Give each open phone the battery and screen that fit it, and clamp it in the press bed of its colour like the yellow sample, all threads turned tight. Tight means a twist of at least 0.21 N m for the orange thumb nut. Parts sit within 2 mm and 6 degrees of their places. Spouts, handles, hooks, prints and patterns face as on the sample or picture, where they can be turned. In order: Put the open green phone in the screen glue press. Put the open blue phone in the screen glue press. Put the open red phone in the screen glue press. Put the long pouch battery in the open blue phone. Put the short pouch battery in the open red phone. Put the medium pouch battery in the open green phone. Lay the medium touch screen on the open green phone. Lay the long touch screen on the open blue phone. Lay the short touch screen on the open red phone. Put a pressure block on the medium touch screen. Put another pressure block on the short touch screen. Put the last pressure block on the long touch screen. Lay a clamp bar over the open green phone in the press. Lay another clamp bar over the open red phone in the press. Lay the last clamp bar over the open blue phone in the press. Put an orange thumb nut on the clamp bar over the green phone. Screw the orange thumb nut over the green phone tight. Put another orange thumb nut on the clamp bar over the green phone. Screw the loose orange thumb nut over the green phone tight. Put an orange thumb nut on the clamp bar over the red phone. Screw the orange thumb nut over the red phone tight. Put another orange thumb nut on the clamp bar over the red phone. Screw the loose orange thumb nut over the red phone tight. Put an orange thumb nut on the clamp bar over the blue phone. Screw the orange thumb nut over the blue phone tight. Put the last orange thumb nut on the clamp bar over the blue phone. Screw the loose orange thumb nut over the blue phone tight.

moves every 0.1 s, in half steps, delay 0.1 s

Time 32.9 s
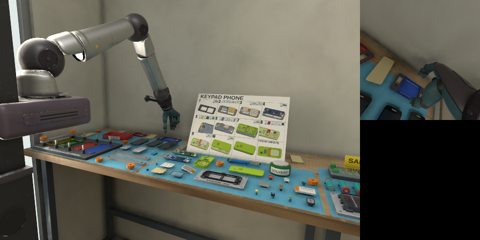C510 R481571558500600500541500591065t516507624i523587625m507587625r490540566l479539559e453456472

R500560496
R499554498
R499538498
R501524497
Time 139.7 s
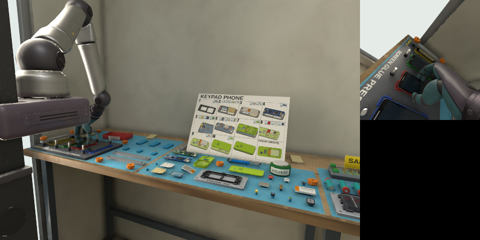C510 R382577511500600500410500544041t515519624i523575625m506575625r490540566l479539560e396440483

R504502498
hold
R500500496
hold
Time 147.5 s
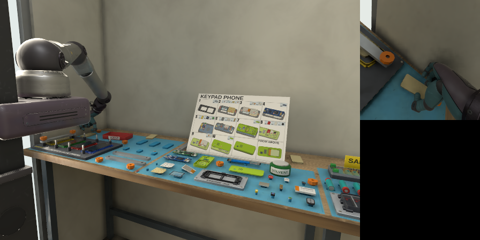C510 R361581574500600500405500533029t516516607i516578608m506543574r490540566l479540559e383478497

R501524497
hold
hold
R501500497
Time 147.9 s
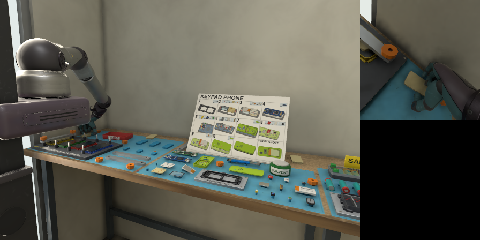C510 R361586574500600500406500533029t516516607i516578608m506543574r490540566l479540559e384482498

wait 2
Rt500505500i500495500
hold
Ri500495500
Rt500501500i500499500
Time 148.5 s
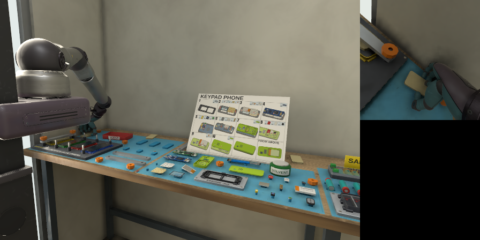C510 R361587574500600500406500533024t516519607i516574608m506543574r490540566l479540559e384483498

Rt500503499i501495499m500500499r500500499l500500499
Rt500508498i501491497m500500497r500500497l500500497
Rt501512496i502488495
Rm500500497r500500497l501500497
Rt501513496i502487495m500500497r500500497
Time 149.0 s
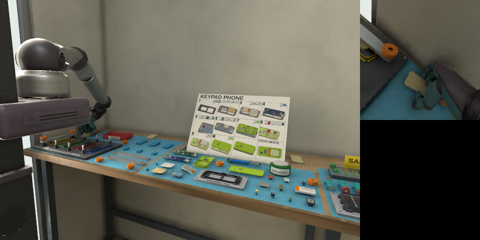C510 R361587574500600500406500533022t516520607i517572608m506544572r490540564l479540557e384483498

Rm500500497r500500497l501501498
R501494497m500500497r500500497l500500498
R501488497m500500497r500500497l500500498
R501478497
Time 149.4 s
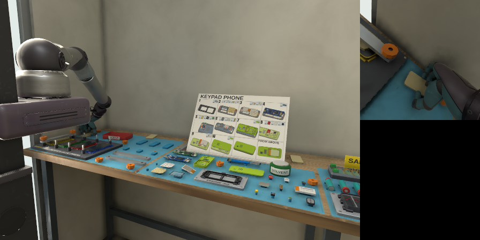C510 R361587574500600500406500533022t516520607i517572607m506544568r490540560l479540554e384482498

R501464497m500500497r500501498l500501498
R499444494
R501418488
R501398469m500501498r499501499l500501499e497400479
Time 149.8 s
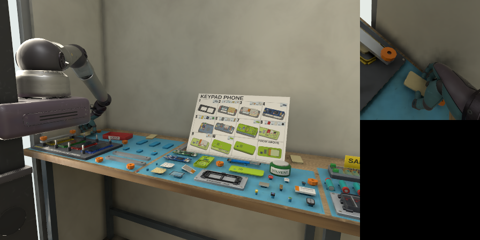C510 R361583574500600500406500533022t516520607i517572607m506544565r490541558l479541552e383479497

R503390444e494374463
R503404411500502500500
R503430382500506500500r500501499
R503458362500508500500
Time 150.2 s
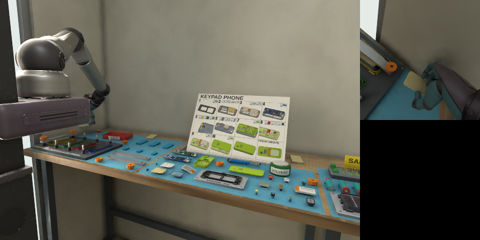C510 R361567568500600500406500533023t516520607i517572607m506545563r490541557l478542551e382461493

R505480351498508501500
R505492346498508501500
R507500345498508501500
R506510348500508500500
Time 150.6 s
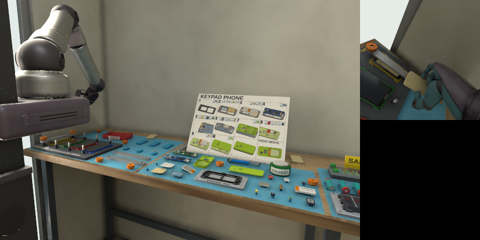C510 R362562547500600501407500537023t516520607i517572607m506545563r490542556l478542551e382443483

R506528354499508498500
R504550379
R503568420497504499500
R502568457
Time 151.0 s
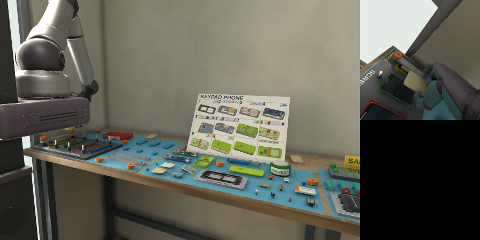C510 R362566525500600501409500541023t516520607i517572607m506545563r490542556l478542551e385435478

R502558481
R500538491
hold
hold
